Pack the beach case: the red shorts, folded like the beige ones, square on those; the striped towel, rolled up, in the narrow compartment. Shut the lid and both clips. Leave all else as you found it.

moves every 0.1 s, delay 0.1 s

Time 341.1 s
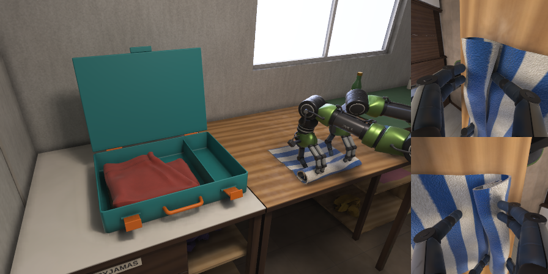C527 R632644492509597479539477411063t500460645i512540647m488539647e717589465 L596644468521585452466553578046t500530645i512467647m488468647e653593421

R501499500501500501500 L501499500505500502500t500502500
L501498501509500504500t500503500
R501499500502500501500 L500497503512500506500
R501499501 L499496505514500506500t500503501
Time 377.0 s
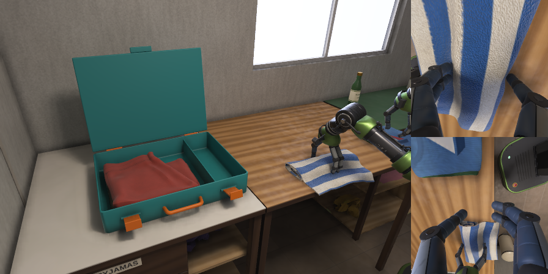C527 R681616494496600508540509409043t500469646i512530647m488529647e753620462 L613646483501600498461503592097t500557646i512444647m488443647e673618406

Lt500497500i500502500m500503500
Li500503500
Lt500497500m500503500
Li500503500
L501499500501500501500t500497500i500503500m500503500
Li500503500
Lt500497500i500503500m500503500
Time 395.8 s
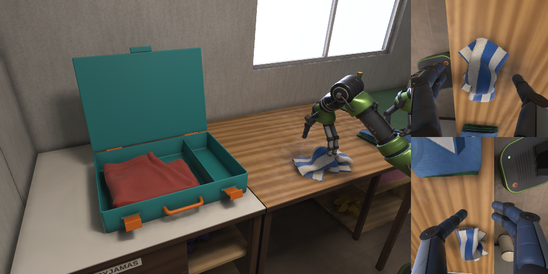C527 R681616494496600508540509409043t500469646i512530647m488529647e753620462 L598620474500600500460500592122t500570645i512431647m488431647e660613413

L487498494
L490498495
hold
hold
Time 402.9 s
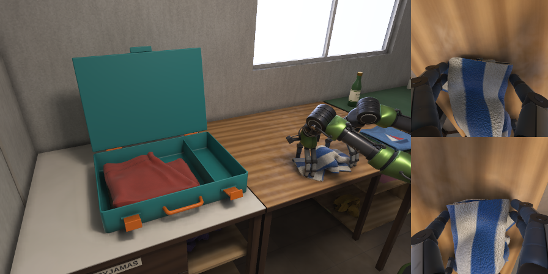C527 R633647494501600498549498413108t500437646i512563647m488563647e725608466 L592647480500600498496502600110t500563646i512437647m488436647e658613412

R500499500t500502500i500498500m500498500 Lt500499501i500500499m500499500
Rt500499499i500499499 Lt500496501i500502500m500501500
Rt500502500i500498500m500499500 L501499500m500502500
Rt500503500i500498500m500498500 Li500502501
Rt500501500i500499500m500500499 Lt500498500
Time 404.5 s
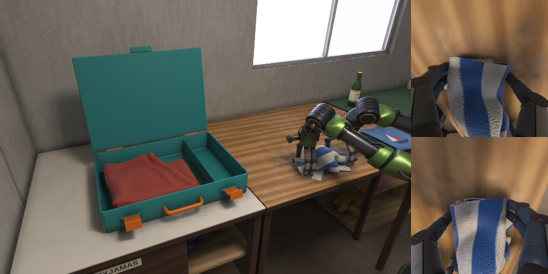C527 R632647495501600498549498413091t500446646i512554647m488555647e724607467 L592647481500600497496503600099t500557646i512441647m488440647e658612413

Rt500503500i500497500m500497500 L501499502i500501500m500501500
R501499501i500497500 Lt500499500
Rt500503500i500497500m500497500 L501498501i500501500m500501500
R500498501499500500500t500503500i500497500 L501498501t500499500
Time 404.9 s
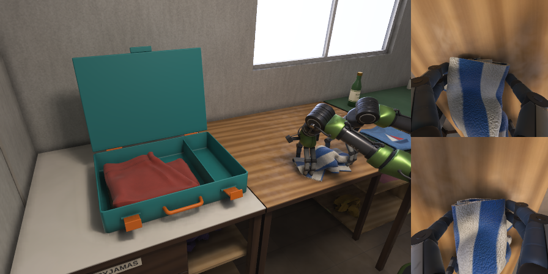C527 R632647495501600498549498413086t500449646i512551646m488552647e724607467 L592647482500600497496503600098t500556646i512442647m488441647e658612413

Rm500498500 Li500502500m500501500
Rt500503500i500497500m500497500 L502499502t500499500
Rt500502500 Lt500498500m500501500
R501499501t500503500i500497500m500497500 Lm500501500
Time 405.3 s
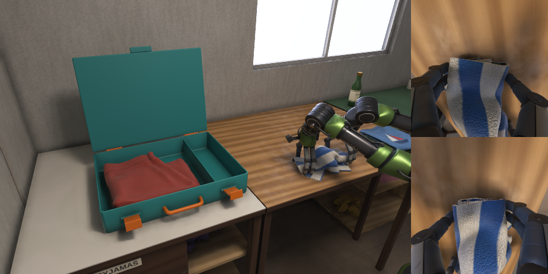C527 R632647495502600497549497413081t500451646i512549646m488550647e724607467 L592647482500600497496503600096t500556646i512443647m488442647e658612413

Li500501500m500502500
L501498501t500499500i500502500
Rt500501500 Lt500499500
Lt500498500i500502500m500501500
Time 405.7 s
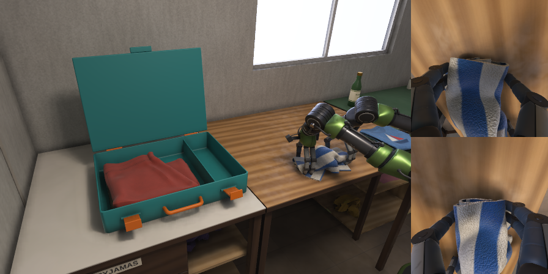C527 R632647496502600497549497413076t500454646i512546646m488548647e724607467 L592647482500600497496503600093t500554646i512444647m488443647e658612413

R501499500t500499500i500499500m500498500 Li500502500m500502500
Rt500501500i500498500m500497500 L501499500500499500500
R501499501500501500500t500504500i500497500 L501499500500497500500t500498500i500502500m500502500
R502499501501502500500 L500498499501495500500i500502500m500502500
R503498501t500504500i500497500m500498500 L498498497501493500500i500502500
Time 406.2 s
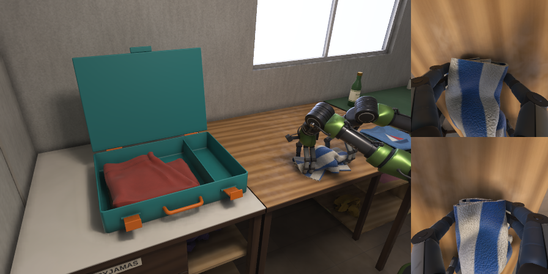C527 R632646496502600497549497413073t500455646i512545646m488545647e723607467 L592646483500600497495503600090t500552646i512446647m488445647e657612414

R504498501501502501500t500503500i500497500m500498500 L497498495501492500500t500498500i500502500m500502500
R505498501501502501500t500501500i500498500 L496498495501492500500i500502500
R505498502501503501500t500499500i500499500 L495498494501492500500t500498500i500502500m500502500
R505498502t500498500i500501500 L495498494500493500500i500503500m500502500
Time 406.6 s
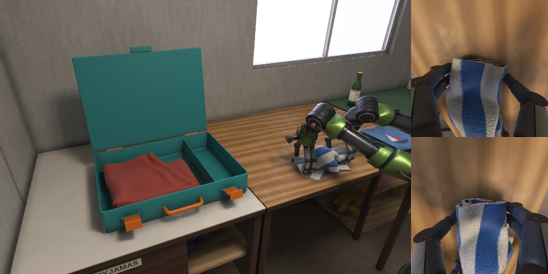C527 R633646496501600498547498412067t500458646i512542646m488544647e724607467 L591646482500600498486502599086t500550646i512447647m488447647e658612413

R505498501500502500500t500498500 L496498494500492501500t500498500m500502500
R505498501500502500500 L496498495500492501500m500502500
R505498501500503500500 L497498495500492501500t500498499i500502500m500502500
R504498502 L497498495500492500500t500498499i500502500m500502500
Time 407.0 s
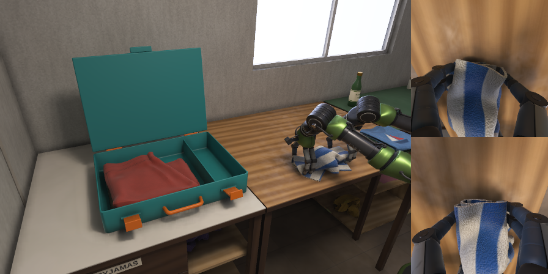C527 R634646497501600499544499410070t500456646i512543646m488543647e725608467 L588646480500600499477501597082t500548646i512450647m488449647e658613412

R504498502500502500500 L497498495500492500500t500497500i500503500m500503500
R504498502500502500500 L497498495500492500500t500497500i500503500m500503500
R505499501500502500500 L497498495500492500500t500497500i500503500m500503500
R504499501500502500500 L498499495500493500500t500497500i500503500m500503500
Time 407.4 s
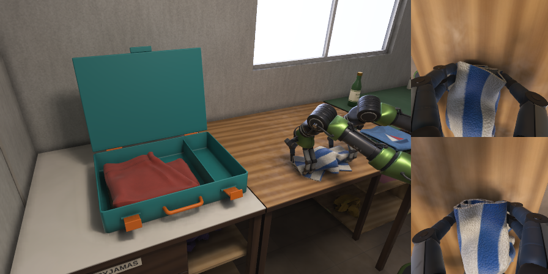C527 R635645497501600499542498409070t500456646i512543646m488543647e725608467 L587645478500600499468501595076t500545646i512453647m488451647e658613411

R504499501500502500500 L499499496500495500500t500497500i500503500m500503500
L500499498500497500500t500497500i500503500m500503500
Lt500497500i500503500m500503500
Lt500497500i500503500m500503500
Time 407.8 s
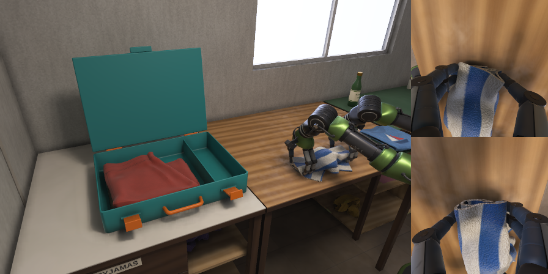C527 R636645498501600499540498408070t500456646i512543646m488543647e726608467 L586645476501600499461501592070t500542646i512456647m488454647e659613410

Li500503500m500503500
hold
Lm500502500
hold
Rt500499500i500501500m500501500
Lt500502500i500499500m500499500
Rt500497500i500503500m500502500 Lt500506500i500496500m500497500
Rm500502500 Lt500507500i500495500m500496500
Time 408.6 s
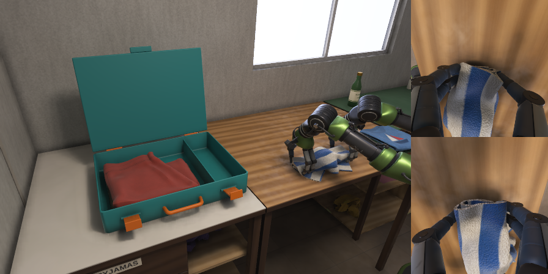C527 R636645498501600499539498408071t500456646i512543646m488544647e726608467 L586645477501600499461501592064t500540646i512459647m488458647e659613411

Rt500496500i500503500m500503500 L501499500500501501500t500507500i500495500m500496500
R501500499 Lt500504500m500497500
R501500499500499500500t500497500i500504500m500504500 L501499501500502500500t500504500i500496500m500496500
Ri500503500m500503500 L502499501
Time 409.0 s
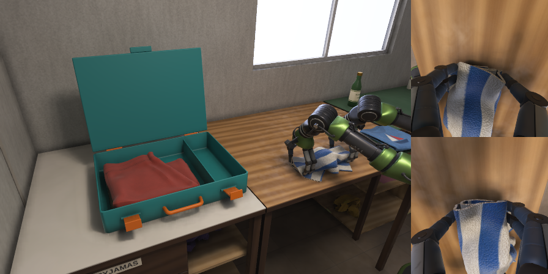C527 R636645498501600499539498408077t500452646i512546646m488546647e726608467 L586645477500600499461501592077t500548646i512454647m488454647e659613410

Rt500497500i500504500m500504500 Lt500504500i500496500m500496500
L502500500500501500500
Rt500496500i500504500m500503500 L502500500t500503500i500496500m500497500
R500500499 L502500500500501500500t500502500
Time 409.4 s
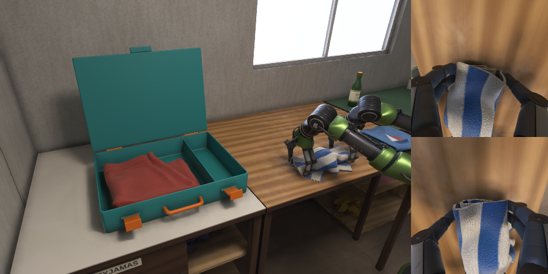C527 R636645498501600499540498408084t500449646i512550647m488550647e726608467 L586645477501600499463501593085t500552646i512450647m488450647e659613411

R500500499500499501500t500496500i500504500m500504500 L502500501500501500500t500503500i500496500m500496500
Rm500503500 Lt500503500
Rt500497500i500503500m500504500 L502499501500502501500t500504500i500497500m500496500
R500500499 L503499501
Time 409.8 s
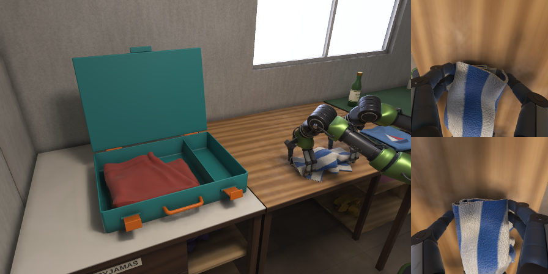C527 R636646497500600499541499409092t500445646i512554647m488554647e726609467 L586646477501600499464501593092t500555646i512446647m488446647e659613411

R499500498501499500500t500497500i500502500m500503500 L505499501500504500500t500503500i500498500m500498500
R496500497i500502500 L508500502500506500500
R494500496500498500500t500498500i500502500m500502500 L511500503500508500500i500498500m500498500
R493500495500497500500 L512501504500508500500
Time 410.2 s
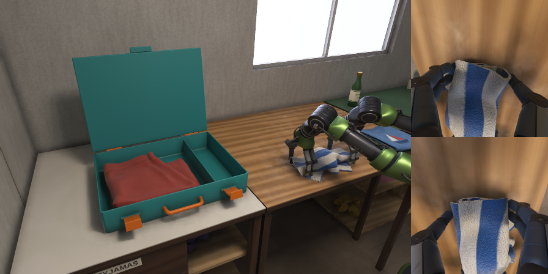C527 R635646497501600499542499409097t500442646i512556647m488557647e725608467 L587646478500600499468501595097t500558646i512444647m488444647e659613411

R494500496t500502500i500498500m500498500 L511500504501507500500t500498500i500501500m500501500
R497500497t500506500i500495500m500495500 L507499502500505500500t500494500i500504500m500505500
Rt500501500i500499500m500499500 L504499500t500499500i500500499m500500499
Ri500501500 L502499500500501500500i500499500m500499500
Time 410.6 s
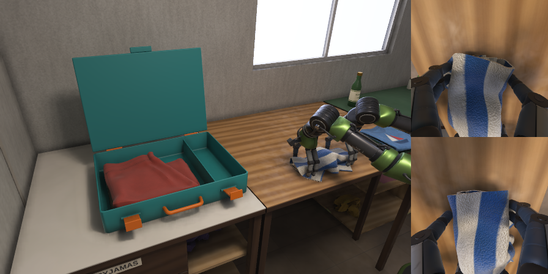C527 R632646495501600499544499410095t500444646i512555647m488556647e724607467 L591646479500600499476501597095t500556646i512444647m488444647e660614410

Lm500498500
Rt500500499i500499500 Lt500500499i500501500m500501500
Rt500504500i500496500m500497500 Lt500496500i500504500m500504500
Rt500501500i500499500m500499500 Lt500492500i500506500m500507500
Li500506500
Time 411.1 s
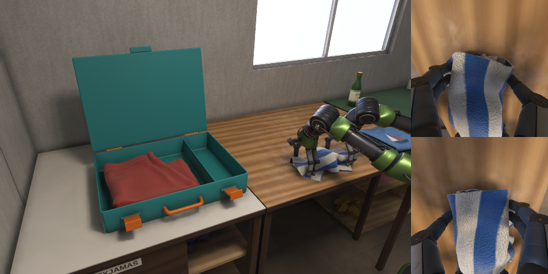C527 R632646495501600499544499410093t500444645i512554647m488555647e724607466 L591646479500600499477501597093t500556645i512445647m488445647e660614410

R501499500t500501500i500499500 Lt500495500i500505500m500505500
Rt500505500i500497500m500497500 Lt500497500i500504500m500504500
Rt500503500 L502499500i500503500
Rt500502500m500498500 Lt500499500i500501500m500501500
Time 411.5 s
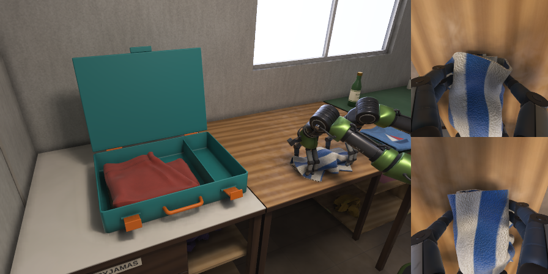C527 R632646495501600499544499410090t500446646i512553647m488554647e724607466 L591646479500600499477501597080t500549646i512451647m488451647e660614410

Rm500498500 Lt500503500i500498500m500498500
R501499500m500499500 Lt500504500i500497500m500497500
Lt500504500m500497500
hold
Rt500501500i500498500m500498500 Lt500499500i500501500m500501500
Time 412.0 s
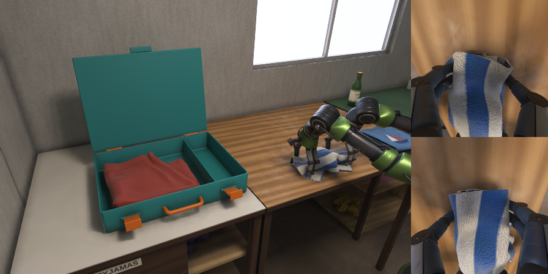C527 R632646495501600499544499410086t500448646i512551647m488552647e724607467 L591646479500600499477501597085t500552646i512450647m488450647e660614410

Rt500504500 Lt500495500i500503500m500504500
Rt500507500i500495500m500495500 L501499501t500492500i500506500m500506500
Rt500508500i500494500m500495500 Lt500493500m500506500
Rt500507500i500494500m500494500 Lt500495500i500505500m500505500
Rt500505500i500495500m500495500 Lt500497500i500504500m500504500
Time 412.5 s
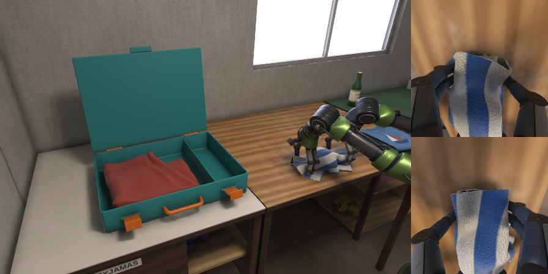C527 R632646495501600499544499410076t500454646i512547647m488548647e724607467 L591646479500600499477501597074t500545646i512454647m488454647e660614410

Ri500496500m500496500 Lt500498500
R501499500t500500499i500499500m500499500 Lt500499500m500501500
Rt500497500i500502500m500501500 L502499500t500502500i500499500m500498500
Rt500495500i500503500m500503500 Lt500504500i500497500m500497500
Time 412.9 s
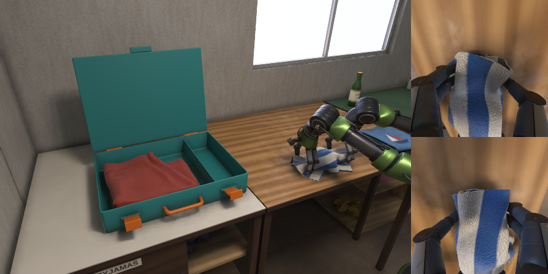C527 R632646495501600499544499410067t500458645i512542647m488543647e724607467 L591646479500600499477501597068t500543646i512457647m488458647e660614411

Ri500503500 Lt500504500m500497500
Rt500497500
Rt500501500i500499500m500499500 Lt500499500i500501500m500501500
Rt500501500i500499500 Lt500499500i500501500m500501500
Rt500503500i500498500m500498500 Lt500495500i500503500m500504500
Rt500507500i500495500m500495500 Lt500493500i500506500m500506500
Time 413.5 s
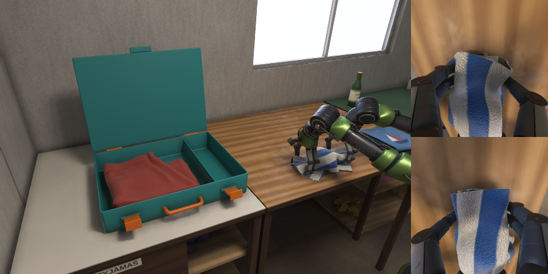C527 R632646495501600499544499410073t500455645i512545647m488545647e723607467 L591646479500600499477501597073t500545646i512455647m488455647e660614411

Rt500506500
Lt500496500i500505500m500504500
Rt500503500i500497500m500497500 Lt500497500i500504500m500503500
Rt500502500i500497500 Lm500503500
hold
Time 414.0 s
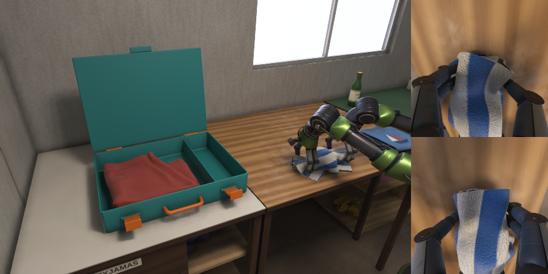C527 R632646495501600499544499410062t500461645i512540647m488540647e723607467 L591646479500600499477501597060t500538646i512461647m488462647e660614411

R501499501i500499500 L501498500m500501500
Rt500498500i500501500m500501500 Lt500502500i500499500m500498500
Rt500497500 L501498500500499500500t500503500i500498500m500497500
R501498500i500502500m500502500 L501498500t500504500m500497500
R501497500t500500501i500499500m500499500 L501497500t500501500i500500499m500499500
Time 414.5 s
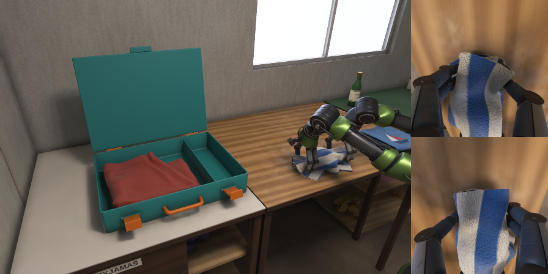C527 R632646496501600499544499410062t500460645i512539647m488539647e723607467 L591646479500600499477501597061t500539646i512461647m488461647e660614411

R501497500499500500500t500501500i500499500m500499500 Li500501500m500501500
R501497500t500502500 L501496500t500498500
R501497500t500505499i500496500m500496500 Lt500494499i500504500m500504499
R501497500t500507499i500494499m500494499 L501496500499499500500t500492499i500506500m500506500
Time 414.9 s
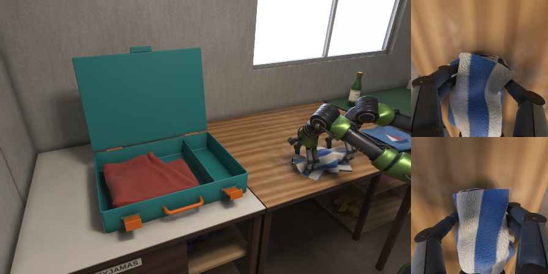C527 R632646496501600499544498410062t500460646i512539647m488539647e723607467 L591645479500600499476501597062t500541646i512461647m488461647e660614411

R501496500t500507499i500494499m500494499 Lt500493499i500506499m500506499
Rt500507499i500494499m500494499 L502496500t500494499i500506499m500506499
R501496500t500506500i500494500m500495500 Lt500494499i500506499m500506499
Rt500505500i500495500m500495500 L501496500t500495500i500505500m500505500
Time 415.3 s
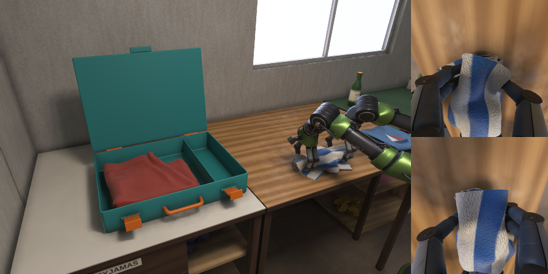C527 R632645496501600498544498410048t500468645i512533646m488533646e723607467 L591645479501600498476502597048t500532645i512467646m488467646e660613411

R501497500t500504500i500495500m500495500 L501497500500499500500t500496500i500504500m500504500
R501497500t500505500i500495500m500495500 L501496499t500496500i500504500m500504500
R501497500t500503500 Lm500504500
R502497500t500504500i500496500m500496500 L501497499t500496500i500504500m500504500
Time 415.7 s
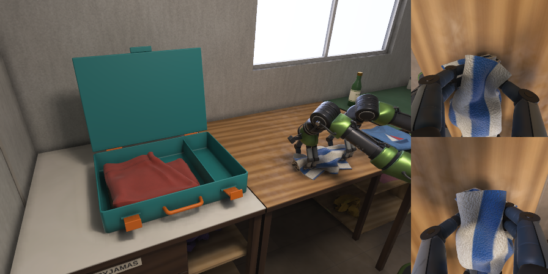C527 R632644496501600498544498410036t500474645i512527646m488527646e723606467 L591644479501600498475502597037t500527644i512473646m488473646e660613411

R502497500t500502500 L501497500500499500500
R502497500500501500500t500502500i500497500 L501496500t500496500i500504500m500504500
R501497500 L501496500
R501496500t500504499i500496500m500497500 L501496500500499500500t500496500i500504500m500504500
